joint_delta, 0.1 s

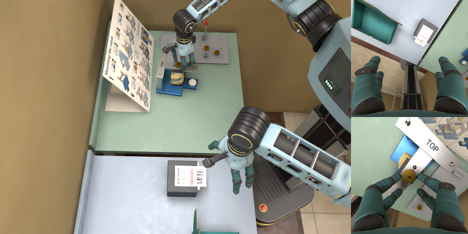R joints -34 89 15 98 -93 71 -85, 385 -495 145, 0 1 -100, 6 -100 -1, 31, tips 18 -24 131, 19 24 131, -19 24 131, -19 -24 131. L joints 109 13 -94 70 -73 97 -33, 519 32 386, 0 0 -100, 0 -100 0, 112, tips 19 66 131, 19 -66 131, -19 -66 131, -19 66 131. Torso joints 851. Camera 774 197 1139, -22 -42 -88, -90 43 2

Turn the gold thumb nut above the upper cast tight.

R498529483474532477144499t500500500i500500500m500499500r500500500
